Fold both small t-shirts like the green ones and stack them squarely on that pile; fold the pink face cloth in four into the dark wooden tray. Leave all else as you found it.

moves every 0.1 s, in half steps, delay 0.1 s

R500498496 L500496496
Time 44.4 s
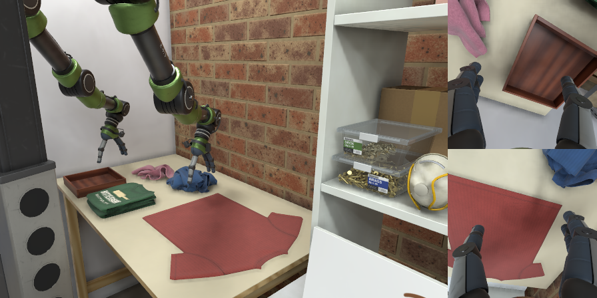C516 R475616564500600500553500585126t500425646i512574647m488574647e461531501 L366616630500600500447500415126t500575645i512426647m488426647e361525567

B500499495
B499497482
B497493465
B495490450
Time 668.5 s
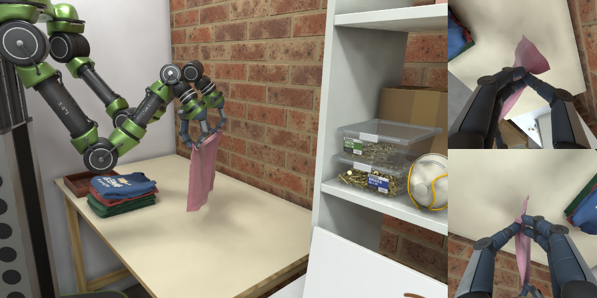C516 R474573522500600500405500533000t500490645i512507646m488508647e399577506 L489571566500600500600500505000t500510643i512496645m488500646e402564584

R524508492 L522510491
R510516495 L510518497
R500526500 L500526500
R490538503 L492540504
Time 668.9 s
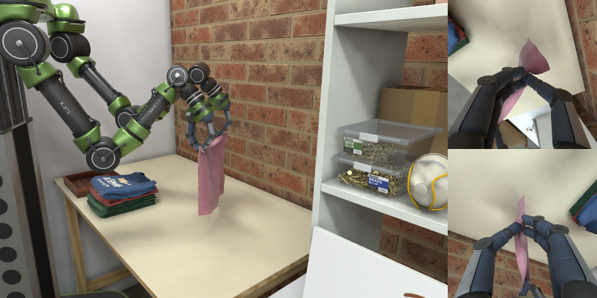C516 R479575521500600501405500532000t500490645i512507646m488508647e400576505 L494573564500600500600500505000t500510643i512496645m488500646e405562583

R483546505 L485548507
R476548508 L476550508
R471546510 L468546512
R461542513 L458544515
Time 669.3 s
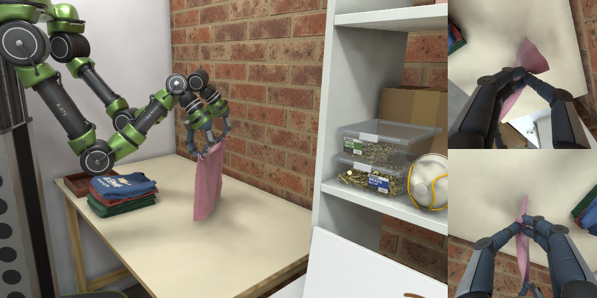C516 R477582521500600501405500532000t500490645i512507646m488508647e395579504 L492580565500600500600500505000t500510643i512496645m488500646e401565584

R454540515 L453542517
R449540517 L446542519
R446540519 L444542518
R446540519 L444542520
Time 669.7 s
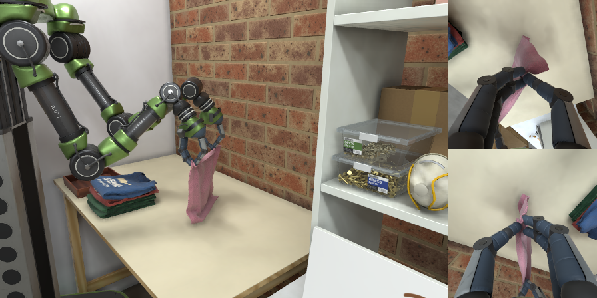C516 R470589523500600501405500532000t500490645i512507646m488508647e387582502 L485587567500600500600500505000t500510643i512496645m488500646e393571587

R447540517 L446542519
R447542517 L446542519
R447542517 L446542519
R446538519 L444540520
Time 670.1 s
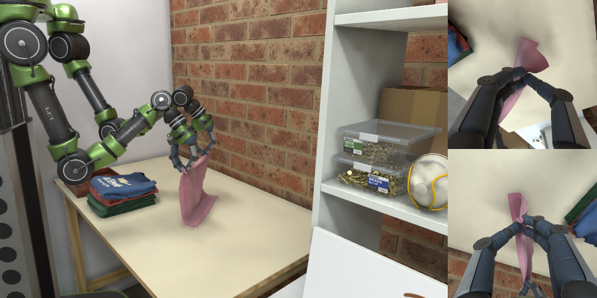C516 R463595526500600501405500532000t500490645i512507646m488508647e378585500 L477594570500600500600500505000t500510643i512496645m488500646e384577590

R446536519 L444538520
R449532517499500502500 L446534519
R449530517 L447532517
R451528516 L450528516
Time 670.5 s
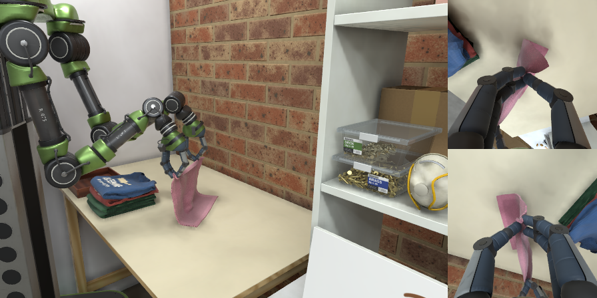C516 R454602529500600500405500532000t500490645i512507646m488508647e370586497 L468601574500600500600500505000t500510643i512496645m488500646e374581592

R451526516 L451526516
R455522513 L454522515
R457520514 L456520516
R459518513 L457518514
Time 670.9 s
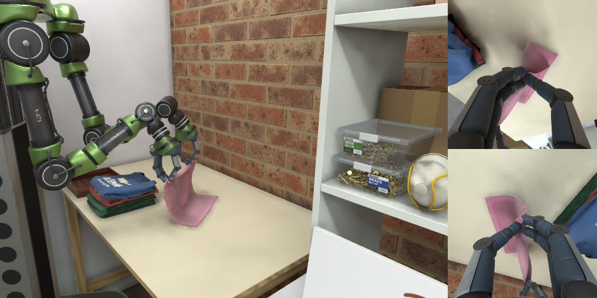C516 R446607532500600500405500532000t500490645i512507646m488508647e364587494 L460605576500600500600500505000t500510643i512496645m488500646e365584595

R461516513 L459516513
R464514512 L462514511
R464512510 L464514512
R464512510 L465514513
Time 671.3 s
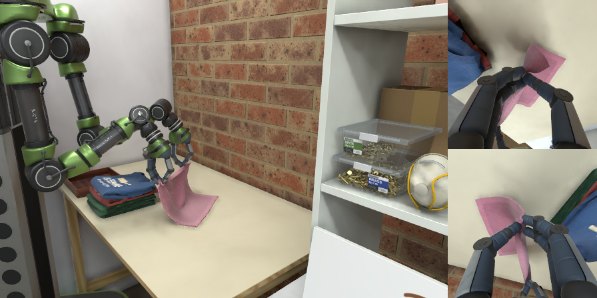C516 R441609534500600500405500532000t500490645i512507646m488508647e360587492 L454608578500600500600500505000t500510643i512496645m488500646e358586597

R469510510 L468510512
R476508506 L476508508
hold
hold
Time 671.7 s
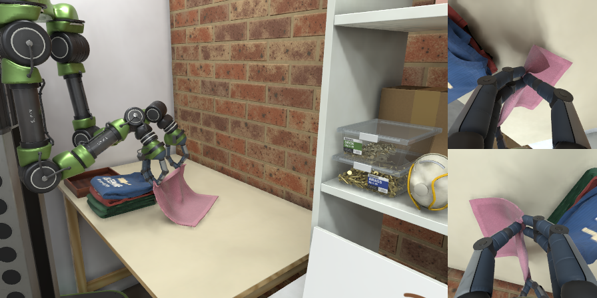C516 R435611536500600500405500532000t500490645i512507646m488508647e357587489 L448610580500600500600500505000t500510643i512496645m488500646e353586598

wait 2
L498498499
hold
R499500502 L498500499
R501508503 L502508501
R505518504 L508518503
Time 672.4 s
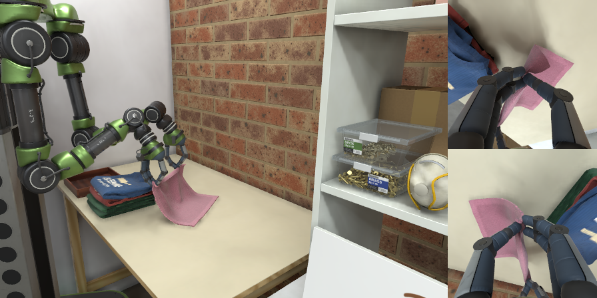C516 R434612536500600500405500532000t500490645i512507646m488508647e357587489 L448611580500600500600500505000t500510643i512496645m488500646e352586598

R509526505499500497500 L511526504
R511528504 L516528504
R516528504 L518526502
R518526502 L523524500
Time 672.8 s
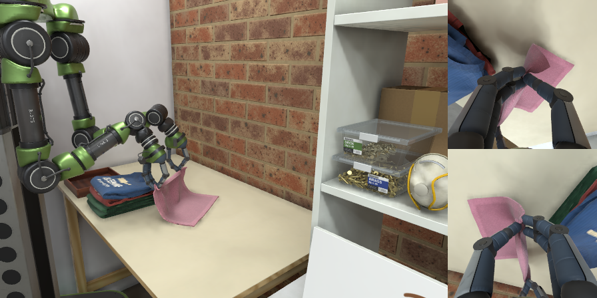C516 R436615536500600500405500532000t500490645i512507646m488508647e357587489 L450614581500600500600500505000t500510643i512496645m488500646e353586598

R525522501 L531520497
R533520497 L539516493
R541520492 L546516491
R547520489502500501500 L551516489
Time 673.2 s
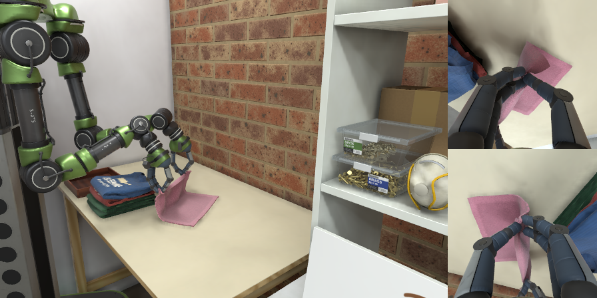C516 R440620537500600500405500532000t500490645i512507646m488508647e358587490 L455618581500600500600500505000t500510643i512496645m488500646e356586598

R549520488502500505500 L554518488500498504500
R549522488504500508500 L554520488502498507500
R547522489503500510500 L552522487503500510500
R545524489504500508500 L550526486504500508500
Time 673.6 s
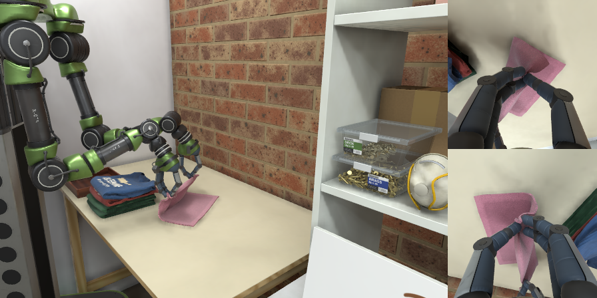C516 R447623535499600501405499532000t500490645i512507646m488508647e363587493 L462621579498600500600502506000t500510643i512496645m488500646e365584596

R540528489502500505500 L545530487
R536532490 L541534487501500503500
R531532492 L536536490500502500500
R526532493 L533536491
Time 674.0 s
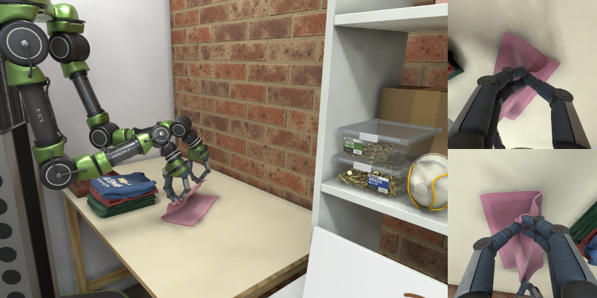C516 R455628533494600502405494532000t500490645i512507646m488508647e368586496 L471626577494600502600506506000t500510643i512496645m488500646e374582594

R524532492 L528536493
R522530493 L526532493500502500500
R519526494 L522530493501504498500
R515524493 L519528494499504497500
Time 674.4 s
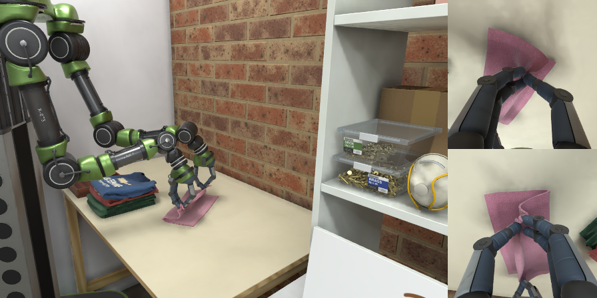C516 R460633532494600502405493532000t500490645i512507646m488508647e370586497 L477632575493600502600507505000t500510643i512496645m488500646e378580592

R513522494499500497500 L515526493
R513520494500500496500 L515522495499502497500
L508516496499502497500
hold
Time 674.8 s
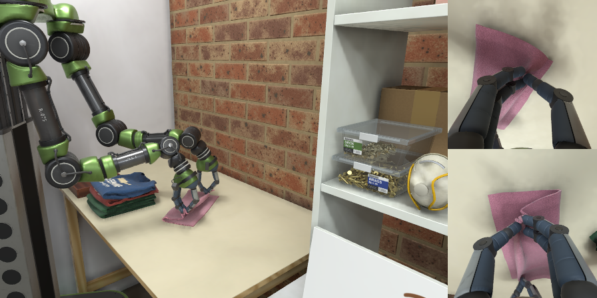C516 R462637531495600502405494532000t500490645i512507646m488508647e371586497 L480637574494600502600506503000t500510643i512496645m488500646e381578592

hold
hold
hold
R498506499499502497500 L503504499500502496500
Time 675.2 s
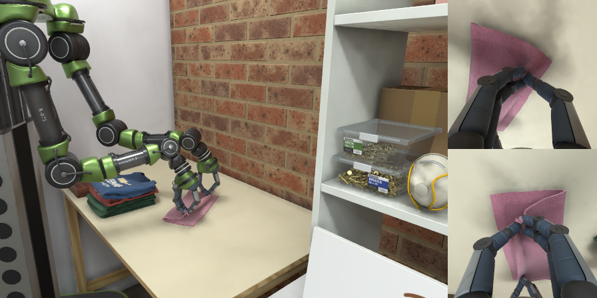C516 R463638531496600502405495532000t500490645i512507646m488508647e371586497 L480638574495600501600505502000t500510643i512496645m488500646e381578592

R498512499498502495500 L503510499498502493500
R497516497496502494500 L504514500496504492500
R497516497496500492500 L503516499496504492500
R497512497496500494500
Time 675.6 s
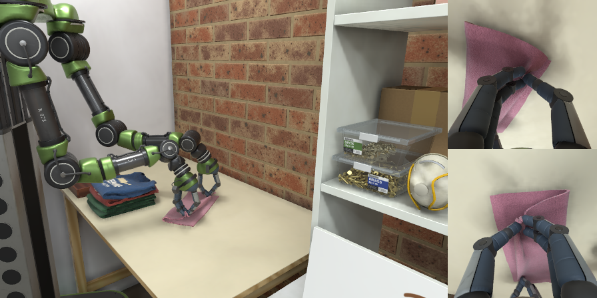C516 R463640531498600501406498533000t500490645i512507646m488508647e371586497 L481640574498600500600502501000t500510643i512496645m488500646e380579592

L500506500
hold
L500500500501500498500
hold
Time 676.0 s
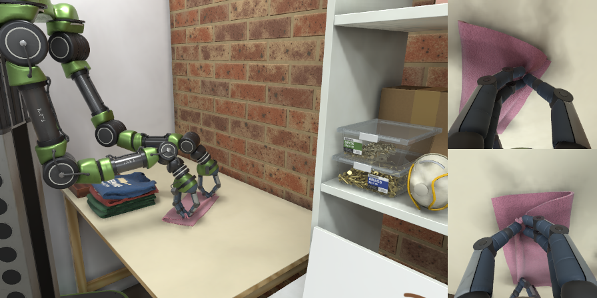C516 R463641530500600499405500533000t500490645i512507646m488508647e370586497 L482641574500600500600500500000t500510643i512496645m488500646e380579592

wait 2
Rt500527483i500480489m500478488 L499498502t500477486i500517490m500519488
R501500498t500510493i500496496m500494495 L502498501t500491495i500503497m500503496
R503500497t500489499i500514500m500513499 L504498501t500508501i500486501m500484500
R505500498t500481501i500521501m500520500 L504500501t500515503i500480502m500481501
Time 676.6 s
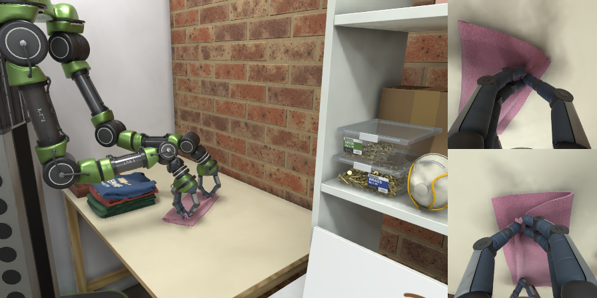C516 R463641530500600499405500533001t500490645i512507646m488508647e370586497 L482641574500600500600500500000t500510643i512496645m488499646e380579592

R505498498t500478502i500521501m500523501 L504500501t500518503i500479502m500476501
R505498498t500486502i500514501m500514501 Lt500512502i500488501m500485501
R505498498502500501500t500496500i500508500m500506500 L503498499t500504500i500496500m500493500
R505498498i500504500m500501500 L503498499
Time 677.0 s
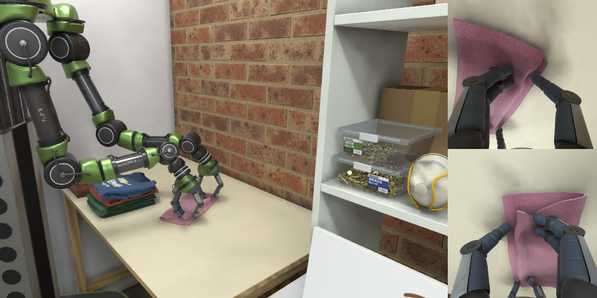C516 R464641530500600499406500533040t500470645i512528647m488528646e370586497 L483641574500600500600500500032t500525646i512476646m488477647e381579592

R505498498 L504498500
R505500498t500501500m500499500 L504498501
R505500498i500498500 L504498501
R505500498i500497500 L504498501
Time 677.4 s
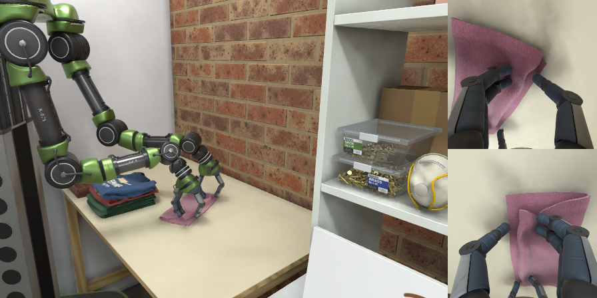C516 R465641529500600500406500533042t500470645i512531647m488529646e371586497 L484641574500600500600500500033t500526645i512475646m488476646e381578592

R505498498i500496500 L504498500
R505498498 L504498500
Ri500497500
hold
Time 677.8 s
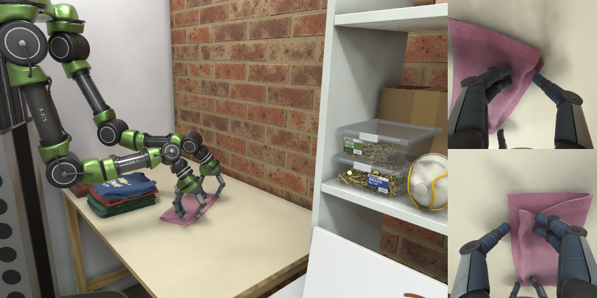C516 R466641529500600500405500533040t500471645i512528647m488528646e372586497 L485641574500600500600500500033t500526645i512475646m488476646e382578592

Ri500499500
Ri500501500
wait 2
R500480500 L497480501
R500462500 L497462501
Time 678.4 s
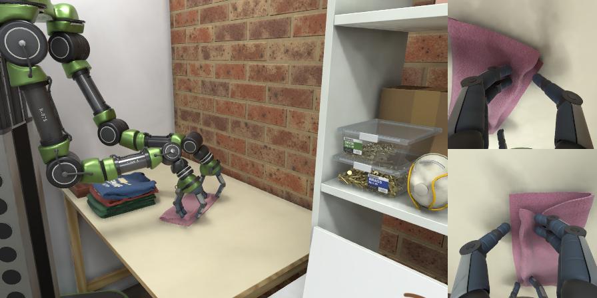C516 R467641529500600500405500533040t500471645i512528646m488528646e372586497 L485641574500600500600500500033t500526645i512475646m488476646e383578592

R500448500 L498448499499500502500
R498442499 L498444499
R498442499 L498442499
R500444500 L497444501
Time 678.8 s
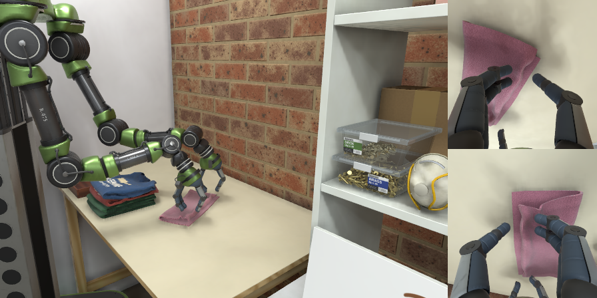C516 R467633529500600500405500533040t500471645i512528646m488528646e373586498 L485633574500600500600500500033t500526645i512475646m488476646e382578592

R498460499 L497460501
hold
R497490501
L498496499
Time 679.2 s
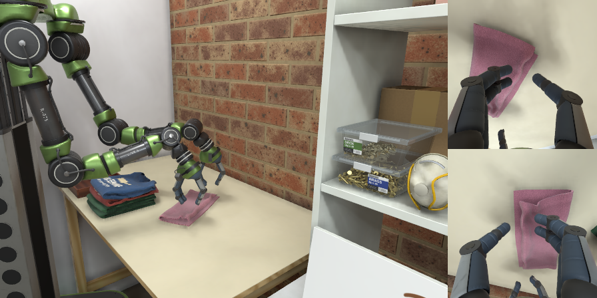C516 R467628529500600500405500533040t500471645i512528647m488528646e373586498 L485628574500600500600500500033t500526645i512475646m488476646e383578592

hold
hold
R503504503 L496504494500498513500
R508512507 L493510489499496527500
R511520510 L493516485500496540500
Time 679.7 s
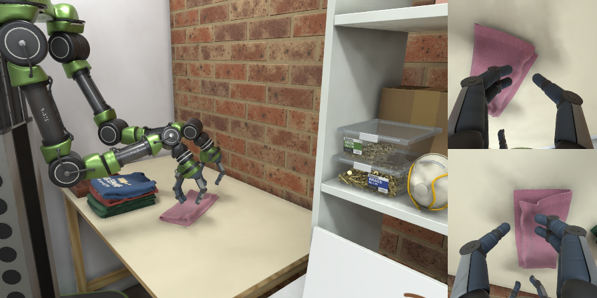C516 R467627529500600500405500533040t500471645i512528647m488528646e374586498 L485627574498600500600502500033t500526645i512475646m488476646e383577592

R514526514499502497500 L494522483501496545500
R512532513 L494528483500496540500
R509536510 L493532485500496534500
R504540508 L493534491
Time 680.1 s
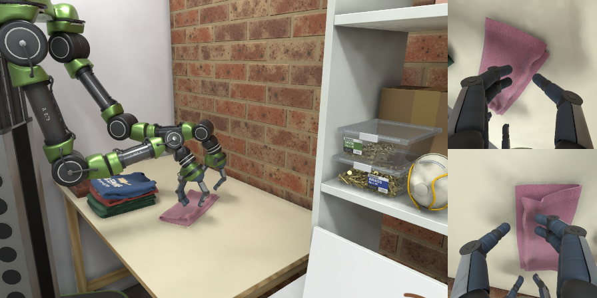C516 R470631531500600500406500533040t500471645i512528647m488528646e375585499 L483631571475597499597525503033t500526645i512475646m488476646e395570589

R500538504 L493534495500498511500
R499536502 L496534499
R497532501 L496532500
R498522499 L497522501
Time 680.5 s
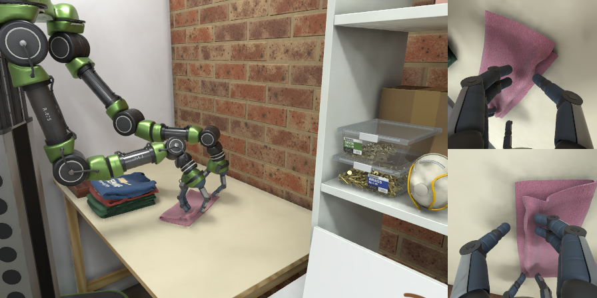C516 R470637532501600500406501534040t500471645i512528647m488528646e376585500 L482636570466594499594534504033t500526645i512475646m488476646e401566588

hold
hold
hold
L498498499
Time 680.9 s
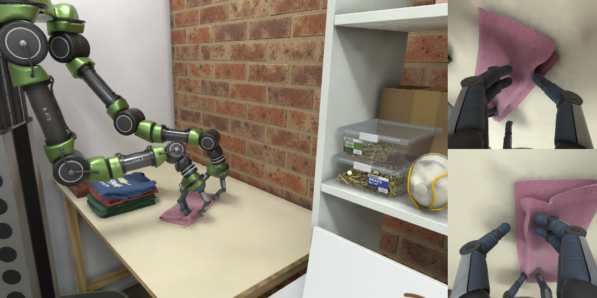C516 R470641532501600500406501534040t500471645i512528647m488528646e376585500 L482640570466594499594534504033t500526645i512475646m488476646e401566588

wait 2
R497500501 L497500501
R497502501 L497502501
L496504500
R498504499
L496502500
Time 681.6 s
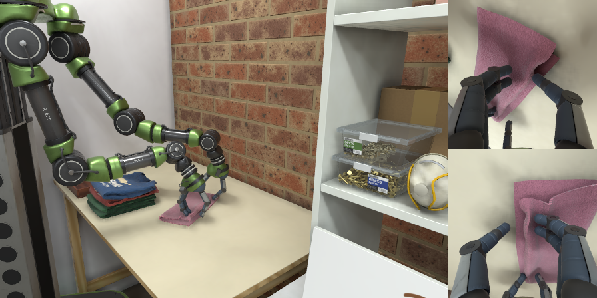C516 R470641532501600500406501534040t500471645i512528646m488528646e376585499 L482640570466594499594534504033t500526645i512475646m488476646e401566588

L496502500
L496504500
hold
hold
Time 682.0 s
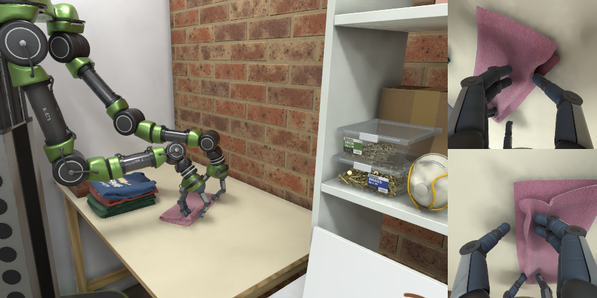C516 R470642532501600500406501534040t500471645i512528646m488528646e376585499 L482641570466594499594534504033t500525645i512475646m488476646e401566588

hold
R499500502
hold
R499502502 L496502500t500500501
hold
R496502499
R495502496
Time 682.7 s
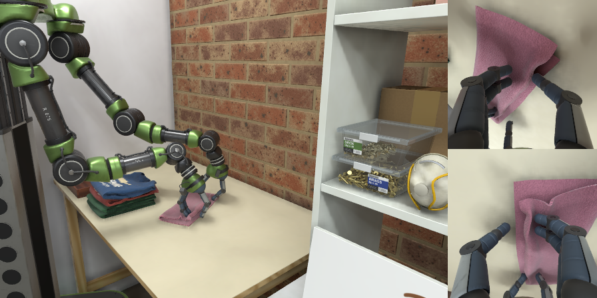C516 R471642532501600500406501533040t500471645i512528646m488528646e376585500 L482641570467594499594533504032t500524645i512475646m488476646e401566588

R496502494
R495500492
R495500490 Lt500502500
R495502490
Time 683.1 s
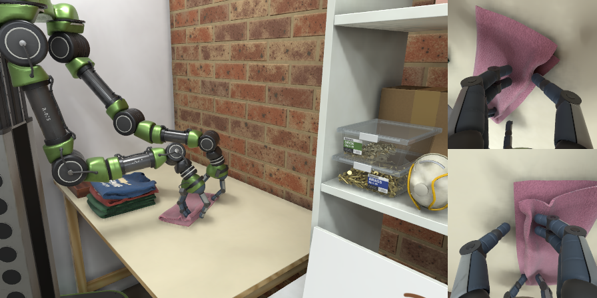C516 R470642531501600500406501534040t500471645i512528646m488528646e375585499 L482641570467594499594533504031t500524646i512475646m488476646e401566588

R495502492 L496500500
R495500492
R495500492m500501501
R495500490i500501501 L497502501t500502501
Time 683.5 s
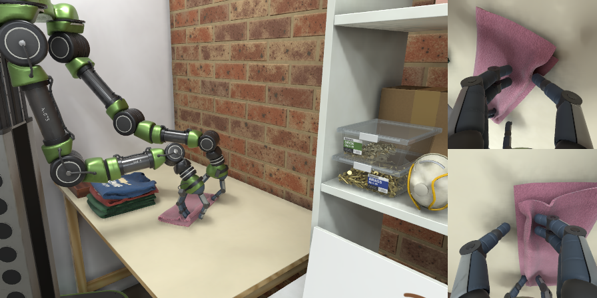C516 R470642530501600500406501533039t500471645i512527646m488528646e374585499 L482641570467594499594533504032t500525645i512475646m488476646e401566588

R495502490500500500500
R493502489
hold
R496500494
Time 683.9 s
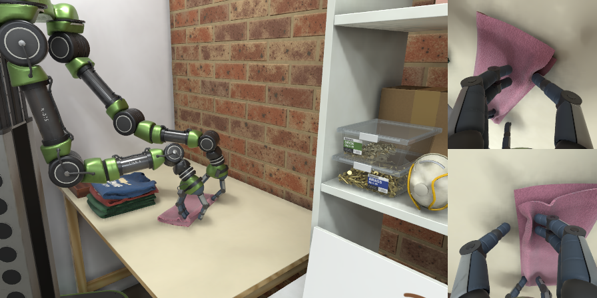C516 R469642528501600500406500534040t500471645i512528647m488528647e374586498 L482641570467594499594533504032t500524645i512475646m488476646e401566588

hold
Lt500503500
Ri500501500
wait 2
Ri500501500 Lt500504501
R496498499m500500499 L497498501t500509501i500496500m500495500
R496486499 L497484501500500494500t500512501i500494500m500493500
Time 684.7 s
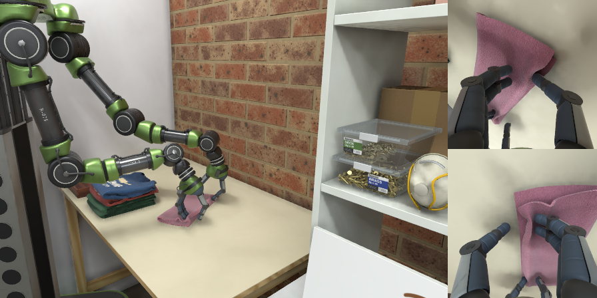C516 R469642528500600500406500534040t500471645i512528647m488528647e373586498 L482641570466594499594534504032t500525645i512475646m488476646e401566588

R498470499 L496470500500498487500t500513501i500494500m500494500
R498456499 L496464500502496484500t500511501
R498450499 L494462498502494484500t500502500
R495450490500502500500i500499500 L492468497504490484500t500496500
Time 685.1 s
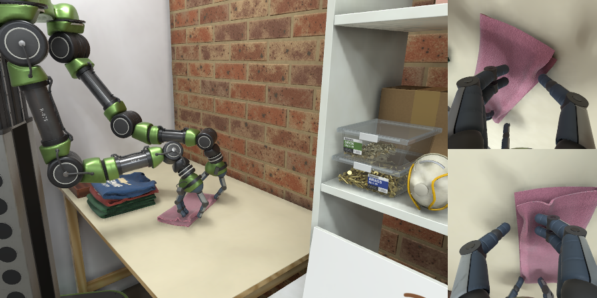C516 R469640527500600500406500534040t500471645i512528647m488528646e373586498 L482639570470595499595530505049t500535646i512470647m488470646e397569588

R492452480 L489470494504486484500
R488450464500504500500 L486474491506478485500
R483450449500506500500 L483476487506472485500
R478448432500508500500 L479476482505466487500t500499499
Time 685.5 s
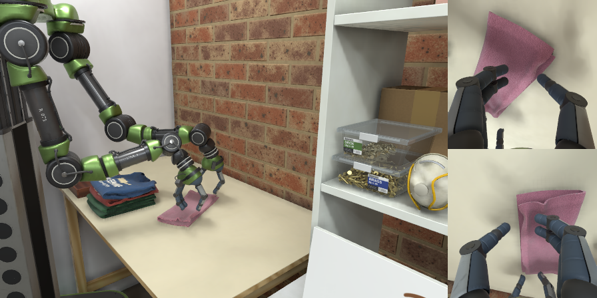C516 R468631525500600500406500534040t500471645i512528647m488528646e372586497 L481633569480598499597520513047t500533646i512469647m488469646e391573588

R473450422499510502500 L473478480507460488500
R471452417499510502500 L472480477507456488500t500499500
R469454416499510502500 L470484476506454489500
R469458422498510499500 L472486477506454489500
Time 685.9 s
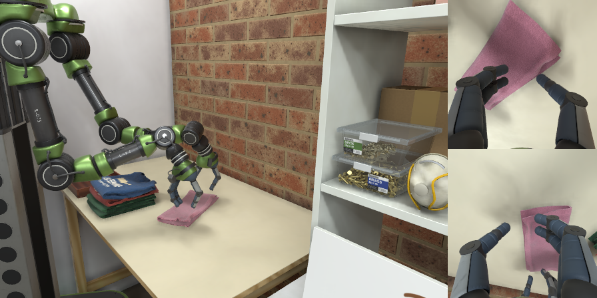C516 R464623513500600500408500539040t500471645i512528647m488528646e368586494 L477630566488599499594512533046t500532645i512469647m488469646e385576587

R468460431498510499500 L472490479505454491500
R468462435498508499500 L472490477503454492500
R471464440500508500500 L473490480503456492500
R471468445500508500500 L474490478503458492500
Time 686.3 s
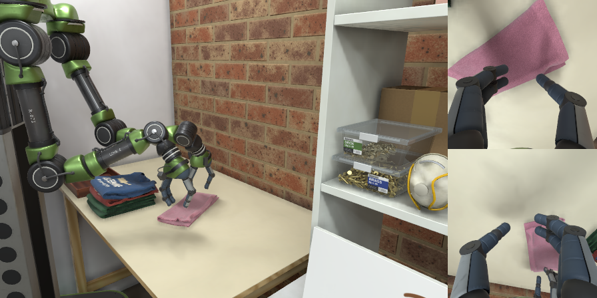C516 R459616501500600500410500544040t500471645i512528647m488528646e363587492 L473628562493600499582506557046t500532646i512469647m488469646e382577585

R473470447499508502500 L475492480502458494500
R473474452497506501500 L475494480502460494500
R474478456498506499500 L477494481501462496500
R474482461500506500500 L479496482501466496500
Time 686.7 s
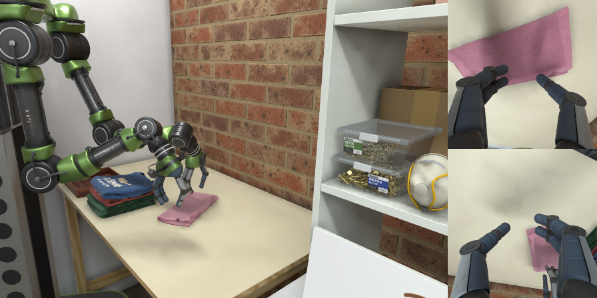C516 R455611492500600500412500548040t500471645i512528647m488528646e360587491 L469627558497600500566502575046t500532646i512469647m488469646e381577582

R477484464500506500500 L480496484499468497500
R479486469500506500500 L480496486499470497500
R481488472 L481496487501472498500
R481492476500504500500 L483498487501474498500
